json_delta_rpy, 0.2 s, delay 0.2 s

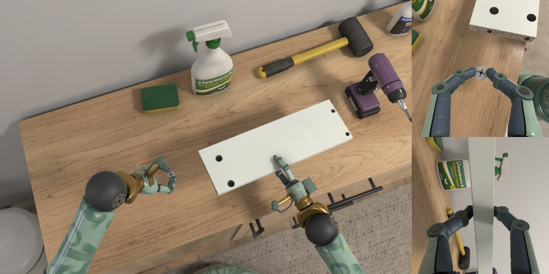R 379 -208 136, 98 20 9, -8 -4 100, 8, tips 0 -10 95, 0 9 96. L 412 19 185, 16 -62 -77, -97 -25 0, 9, tips 0 11 96, 0 -9 96. Camera 201 19 970, 32 -11 -94, -33 -94 0

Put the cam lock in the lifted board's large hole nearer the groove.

{"right": {"position": {"x": 0.0, "y": -0.6, "z": -0.1}, "grip": 0.00}, "left": {"position": {"x": -7.7, "y": -24.1, "z": -2.4}, "grip": 0.00}}
